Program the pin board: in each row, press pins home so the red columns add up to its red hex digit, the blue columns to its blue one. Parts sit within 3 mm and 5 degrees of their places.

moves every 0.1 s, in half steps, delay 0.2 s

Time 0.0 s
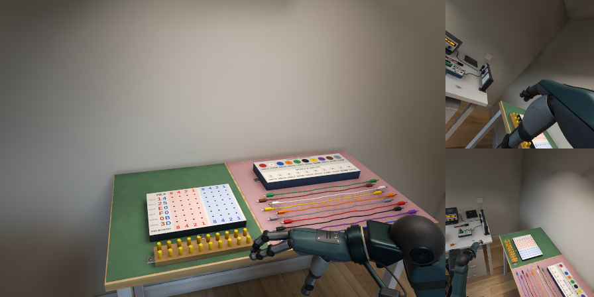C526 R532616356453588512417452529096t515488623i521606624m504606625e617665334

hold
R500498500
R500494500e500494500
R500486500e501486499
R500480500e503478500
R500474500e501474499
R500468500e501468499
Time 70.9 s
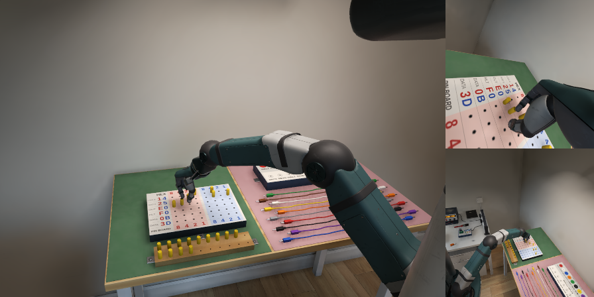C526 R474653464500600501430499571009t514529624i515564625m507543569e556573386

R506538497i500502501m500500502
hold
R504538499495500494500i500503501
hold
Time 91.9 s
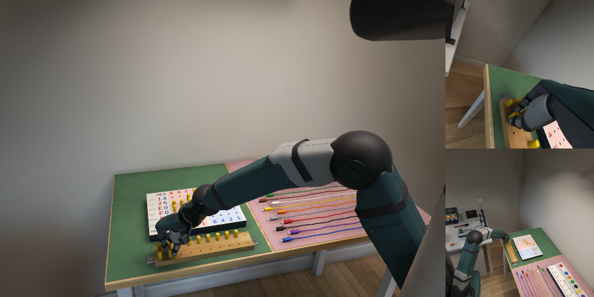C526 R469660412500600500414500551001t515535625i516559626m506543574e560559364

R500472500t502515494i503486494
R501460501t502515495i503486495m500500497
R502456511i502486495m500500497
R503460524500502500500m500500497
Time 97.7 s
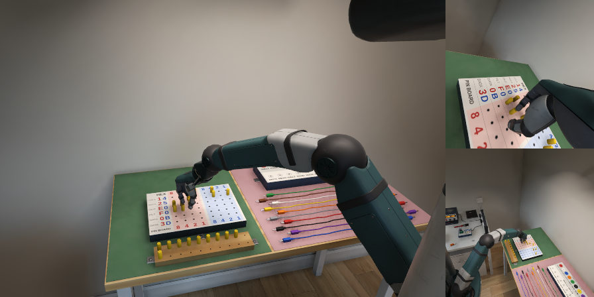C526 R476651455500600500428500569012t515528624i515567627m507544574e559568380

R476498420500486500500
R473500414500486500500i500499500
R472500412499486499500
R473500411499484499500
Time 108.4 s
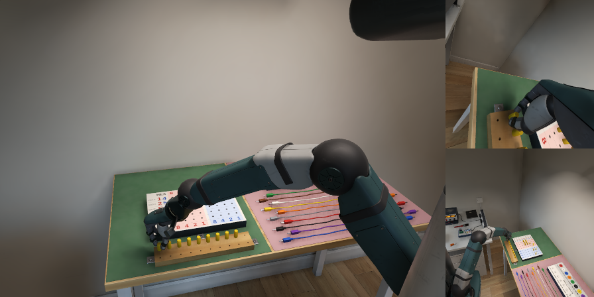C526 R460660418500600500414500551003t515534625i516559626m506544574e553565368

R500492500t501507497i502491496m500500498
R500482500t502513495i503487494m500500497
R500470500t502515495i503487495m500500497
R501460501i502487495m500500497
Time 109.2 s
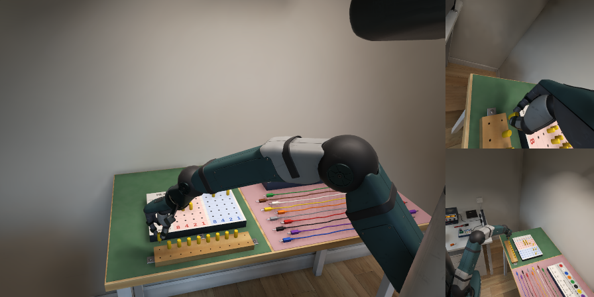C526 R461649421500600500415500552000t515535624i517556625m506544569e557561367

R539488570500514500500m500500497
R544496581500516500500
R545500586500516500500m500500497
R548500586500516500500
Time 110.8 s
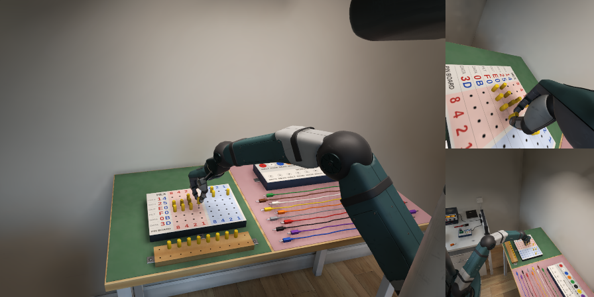C526 R485653464500600500433500575001t515535624i517556625m506545562e562568384

R500502500
R500508500t503514495
R500514500
R500516500
R501516499
R501518499
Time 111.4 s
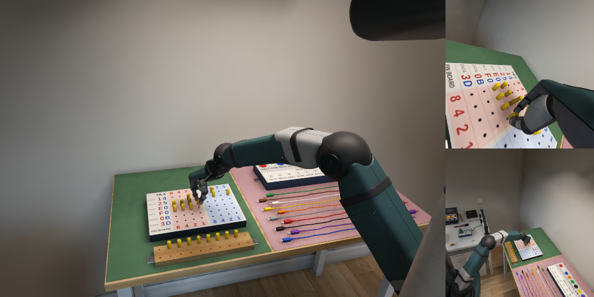C526 R485655464500600500433500575001t515535624i517556625m506545562e561568384

R501514499
hold
R501504499
hold
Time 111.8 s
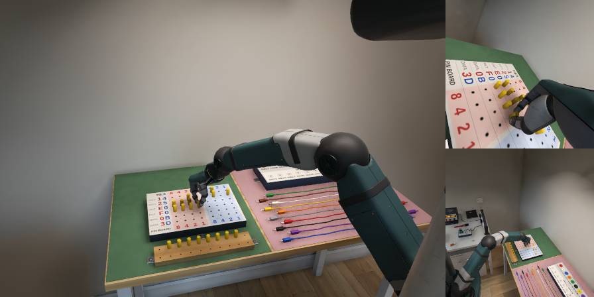C526 R485657464500600501433499575001t515535624i517556625m506545562e561569384

hold
R501502499t501507498i500493498
R501500499t500499500i500499500
R501496499t500498500i500502500
R503494497t500496500i500504500
R502484496t500496500
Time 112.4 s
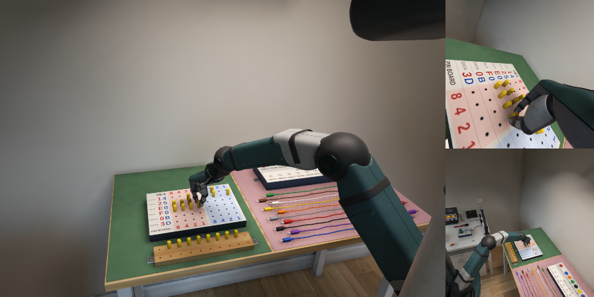C526 R485656464500600501433500575002t515534624i516558626m506545562e561568384

R505476493t500498500i500502500
R513478491
R519486488500502500500i500502500m500500501
R515498489t500499500m500500502
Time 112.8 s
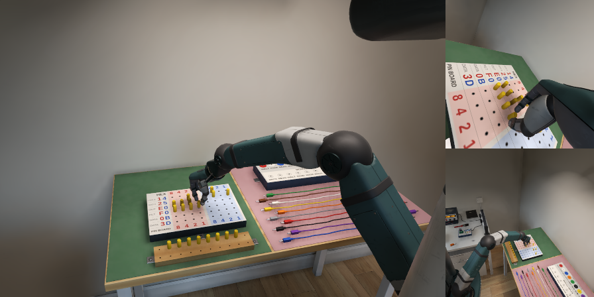C526 R486653463500600500433500575008t515531624i516562626m506545562e563566382

R507508493i499502500m500498507
R504522499t500498501m500497507
R503532500i499502500m500499507
R504542499m500500505
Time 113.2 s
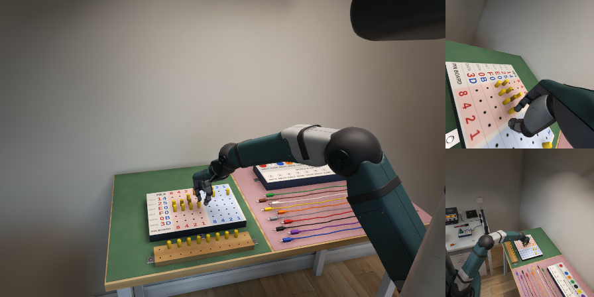C526 R489652461500600500434499575008t515530624i516563626m506545565e564564381

R504548499m500500502
R506542497i499504501m500501501
Ri499505502
Ri499506502
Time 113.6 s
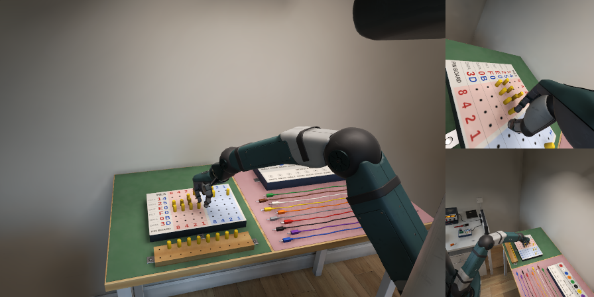C526 R488654461497600503434496575008t515529625i516562624m506543572e564565382

hold
R506538497i499507503
R504520499
R503498497i499507503
R498486489495498494500i499507502
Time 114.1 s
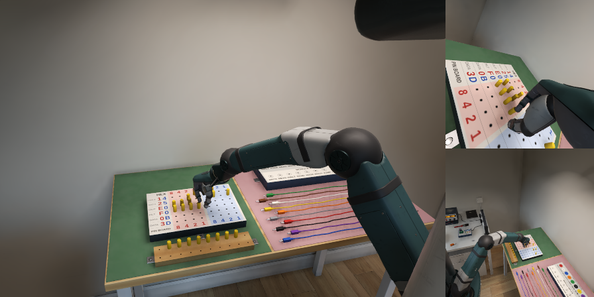C526 R489654461497600503434496575009t515529625i515563625m507544572e564565381

R490476477497496497500
R477476456499492499500i500498499m500500501
R466486439499488499500i500496499
R457494423500484500500i500496499m500500501
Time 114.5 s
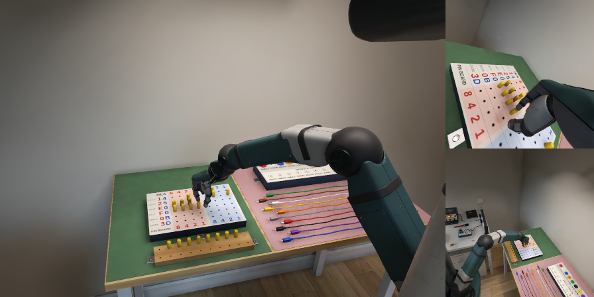C526 R488651458500600500433500574013t515529625i514570627m506544573e565563379

R452498411500482500500i500498499
R449498405500482500500m500500501
R451502407500482500500
R455508417500484500500
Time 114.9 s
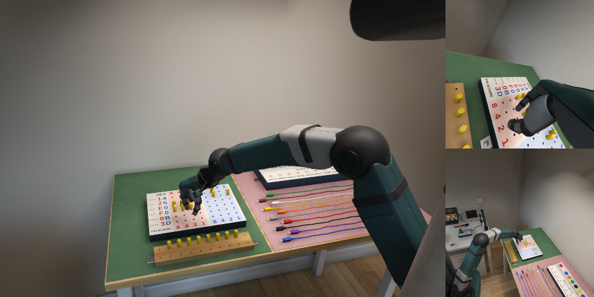C526 R478649440500600500424500565011t515529625i515565626m507544574e563560371

R460516429499486501500
R471530448499490501500
R482538465500494500500
R490536482
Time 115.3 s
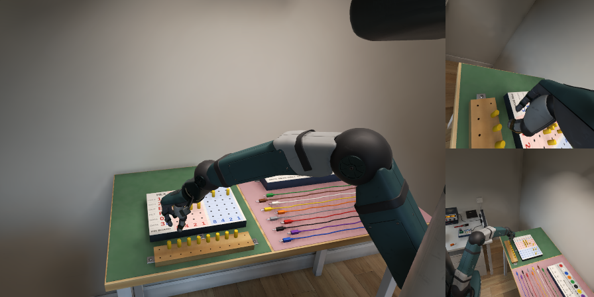C526 R469652424500600500417500555011t515529625i515565625m507544574e560560367

R496528493
R499516499500500500500
R501508499
hold
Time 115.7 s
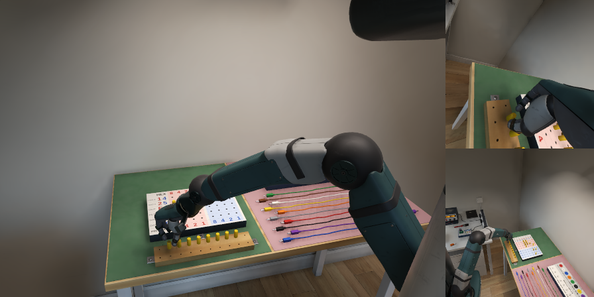C526 R467659420500600500416500554011t515529625i515565625m507544574e557561367

R500500500
hold
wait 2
R500504500t500506500i501495500
R499506501
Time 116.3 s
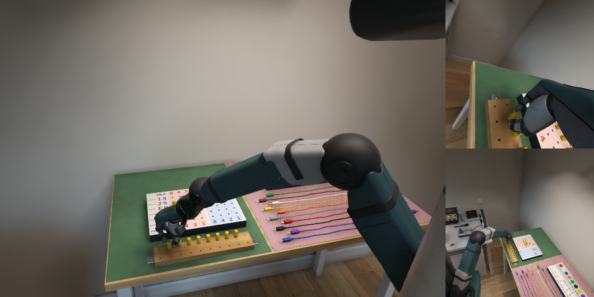C526 R467660420500600500416500554011t515529625i515565625m507544574e557562367

Rt500506500i501495500
Rt500506500i500495500
Rt500505500i500495500
R500496500t500503499i500497499
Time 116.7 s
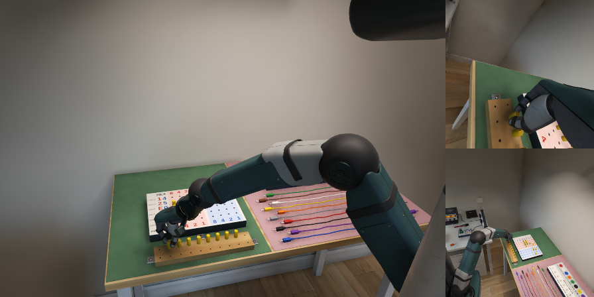C526 R467660420500600500416500554002t515535625i516560626m507544574e557562368

R500490500t501508497i502492497m500500498
R501482499t501513495i502487495m500500497
R501470499t501515495i502486495
R501460501t501515495i502486495m500500497
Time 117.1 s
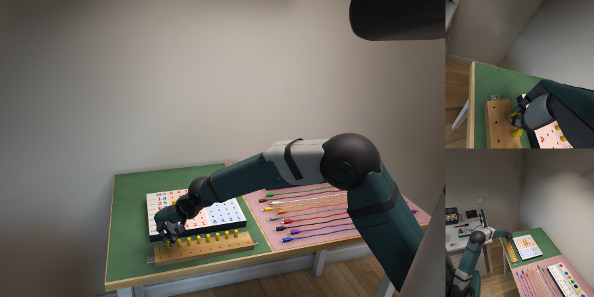C526 R467658420500600500416500554000t515536625i516558625m507544573e558561367

R507456510500502500500m500500497
R516460521500504500500m500500497
R525468534500508500500m500500497
R535478547500512500500
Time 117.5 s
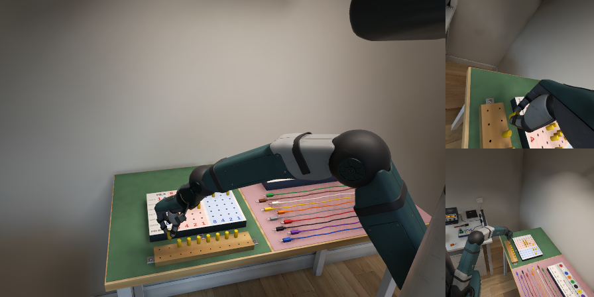C526 R468650422500600500416500554000t515537624i516558625m507544570e560559366

R545490562499514499500m500500497
R550496570500516500500
R553500573500516500500t502515495m500500497
R554500575500516500500
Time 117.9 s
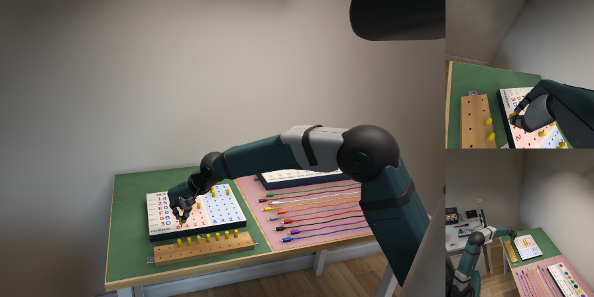C526 R477646435500600500423500563000t515537624i516558625m507544566e565558369

R554500575500516500500m500501497
R554500575500516500500
R549504566501514499500
R541512554501510499500
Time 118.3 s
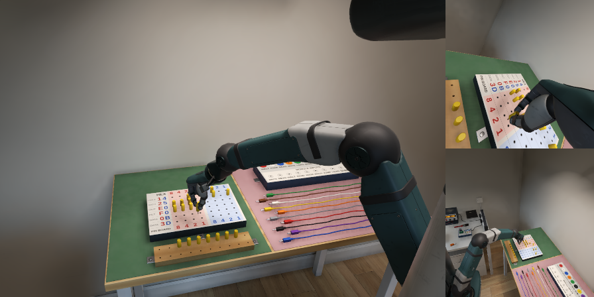C526 R489646451500600500431500572000t515537624i516558625m507545563e568559374

R531520540501508499500
R521526527500506500500
R512524513
R504514504
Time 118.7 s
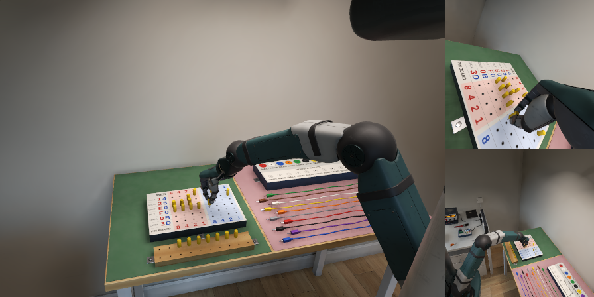C526 R495651459500600500436500577000t515537624i516558625m507545562e568561378

R501506501
hold
hold
hold
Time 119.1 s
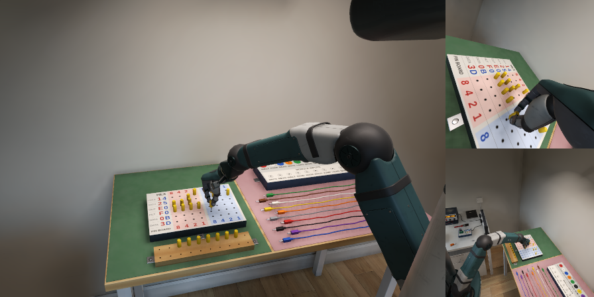C526 R496653460500600500436500577000t515537624i516558625m507545562e568561379

R500504500
R499510501
R500514500
R501516499
R503516497
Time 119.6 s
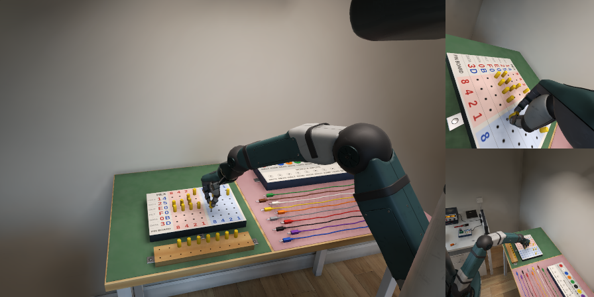C526 R496654460500600500436500577000t515537624i516558625m507545562e568562380

R503516494
R502512496
R501506499
hold
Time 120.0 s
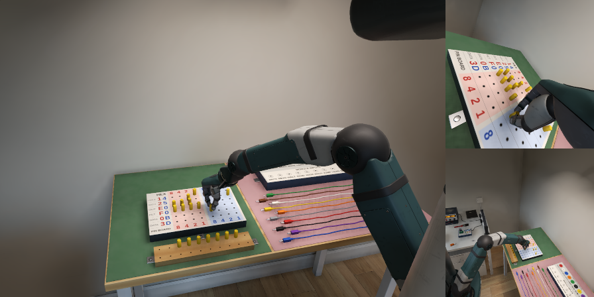C526 R496657460500600500436500577000t515537624i516558625m507545562e567562380

hold
R501502499t501507498i501493498
R501500499t500499500i500499500
R503498497t500498500i500502500
R503494497t500496500i500504500
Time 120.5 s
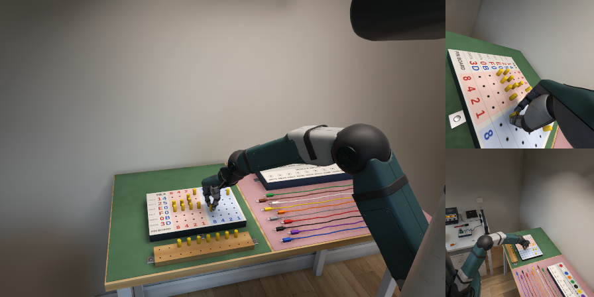C526 R496657460500600500436500577000t515537624i516558625m507545562e567562380

R503484497t500493500i499506500m500500502
R504476496i499505499m500497504
R510478491t500496500m500499505
R516486488i500500499m500498505
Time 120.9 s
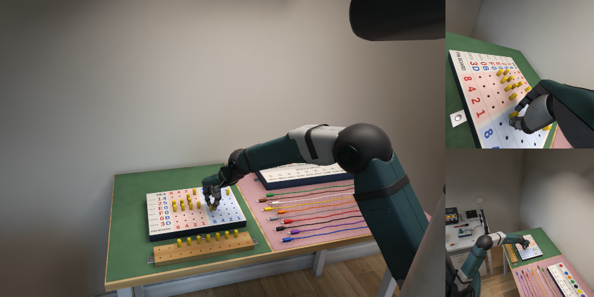C526 R497654459500600500436500577008t515531625i515564626m507545563e568561379

R513498491i500499500m499500507
R509508495
R504520499
R504530499m500500502
